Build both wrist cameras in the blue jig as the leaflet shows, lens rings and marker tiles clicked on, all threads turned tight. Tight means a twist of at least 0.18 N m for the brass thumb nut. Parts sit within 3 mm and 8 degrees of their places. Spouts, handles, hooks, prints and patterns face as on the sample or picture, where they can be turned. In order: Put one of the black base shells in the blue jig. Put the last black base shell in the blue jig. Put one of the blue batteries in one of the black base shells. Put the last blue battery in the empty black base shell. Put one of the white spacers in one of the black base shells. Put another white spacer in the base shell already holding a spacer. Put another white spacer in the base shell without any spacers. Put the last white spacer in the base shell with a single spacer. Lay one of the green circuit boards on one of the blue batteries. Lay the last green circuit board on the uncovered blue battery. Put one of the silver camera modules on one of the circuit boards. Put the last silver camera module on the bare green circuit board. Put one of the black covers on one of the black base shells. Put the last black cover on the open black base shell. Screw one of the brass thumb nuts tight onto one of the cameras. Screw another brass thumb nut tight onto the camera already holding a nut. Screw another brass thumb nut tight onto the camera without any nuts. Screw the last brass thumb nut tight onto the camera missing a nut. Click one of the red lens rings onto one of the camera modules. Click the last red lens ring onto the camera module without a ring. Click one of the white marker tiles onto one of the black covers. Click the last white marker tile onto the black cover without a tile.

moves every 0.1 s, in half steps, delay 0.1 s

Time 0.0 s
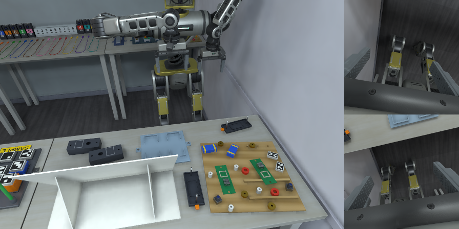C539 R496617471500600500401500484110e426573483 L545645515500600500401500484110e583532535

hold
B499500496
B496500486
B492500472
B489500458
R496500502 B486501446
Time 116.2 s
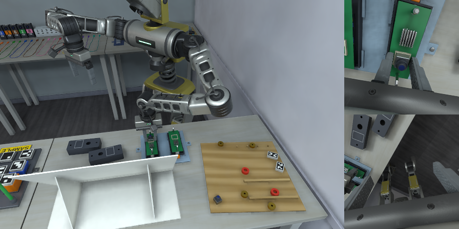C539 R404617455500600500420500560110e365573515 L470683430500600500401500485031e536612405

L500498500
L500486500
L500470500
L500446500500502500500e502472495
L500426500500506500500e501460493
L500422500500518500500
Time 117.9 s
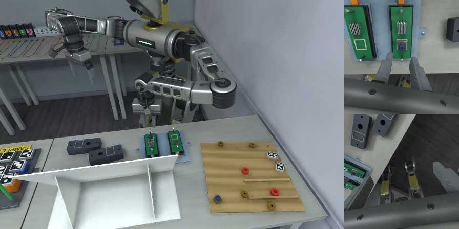C539 R405618455500600500419500559110e365573514 L471662430500600500400500508031e539602404

R504498500 B487499554
R502500499 B487499554
L500500500 B489499545
B493500528
hold
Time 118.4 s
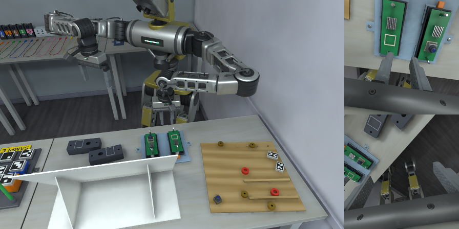C539 R421617447500600500410500544110e371573498 L491662435499600500400499490031e562602422

L497500499
hold
hold
hold
L506502490500498500503
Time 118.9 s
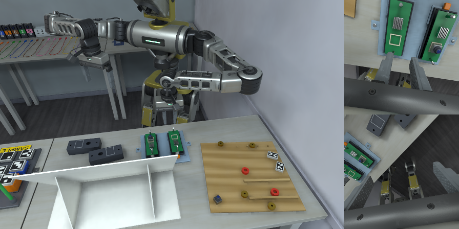C539 R423617447500600500409500542110e372573497 L492662435500600500401500489031e564602423

L514504475
L527508451500494500500
L538510429500492500500
L549514411500488500500
L557516400500486500500
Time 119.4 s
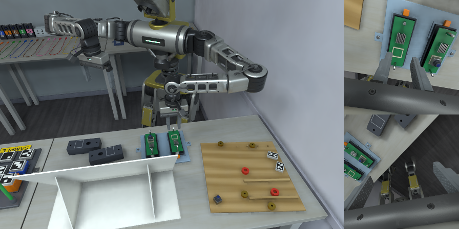C539 R423617447500600500409500542110e372573497 L498663425500600500401500485034e570602427

L561516394500486500500
L562516391500488500500
L562516391500488500500
L560516392497486499500e496498497
L560516392497486499500e489500492
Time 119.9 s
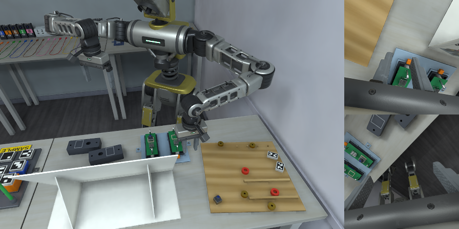C539 R423617447500600500409500542110e372573497 L514668397499600501404500473034e577602431

L560516392497488499500e479502484
L558518393500488500500
L555518396500488500500
L547520414499488498500
L536520433497492499500
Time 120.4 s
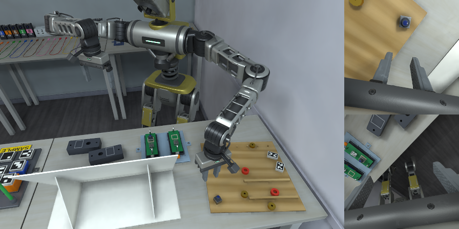C539 R423617447500600500409500542110e372573497 L531673368499600501408500461034e570603427

L520520459497496499500
L506520481
L499512494
L499504498
hold
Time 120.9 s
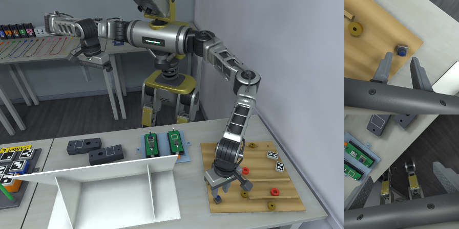C539 R423617447500600500409500542110e372573497 L536677358500600500410500457034e563606423

hold
L498510501500496500500
L498524501500492500500
L498540501500492500500
L498546501
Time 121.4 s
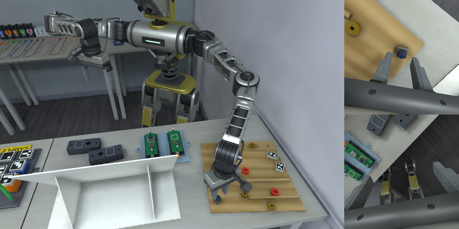C539 R423617447500600500409500542110e372573497 L536681358500600500411500454034e562608423

L498540501
L500526500
L500512500
L499504498500500500476
hold
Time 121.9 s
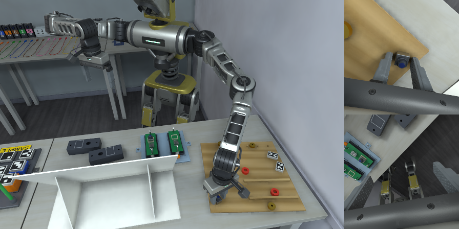C539 R423617447500600500409500542110e372573497 L536688358500600500412500453034e560612423

L500500500
hold
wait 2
L500498500
L500490500
L499480503
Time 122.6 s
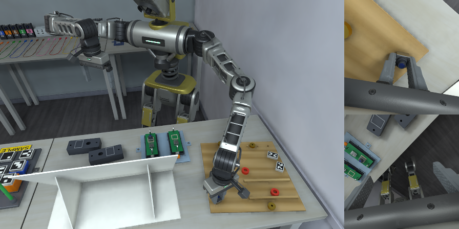C539 R423617447500600500409500542110e372573497 L536688358500600500412500453022e560612423

L493466513500502500500
L486458530501504502500e533472508
L472460556501506502500
L459468583500510500500
L451476598502514499500
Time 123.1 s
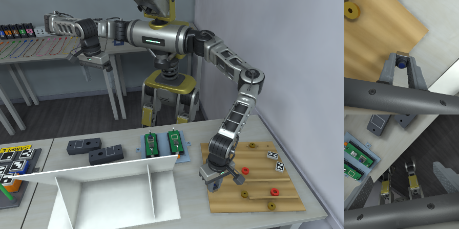C539 R423617447500600500409500542110e372573497 L531679367500600499410499456022e567606426

L447482605502514499500
L445486606501512502500
L446488607501512502500
L446488607502514499500e510494506
L445488606502514499500e499494498
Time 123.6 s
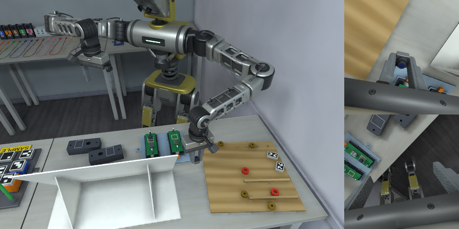C539 R423617447500600500409500542110e372573497 L517674395500600499405499468022e577604432

L443488605503514501500e492496493
L445488606503514501500e483504488
L447492605500514500500
L451498598500512500500
L461512578500510500500
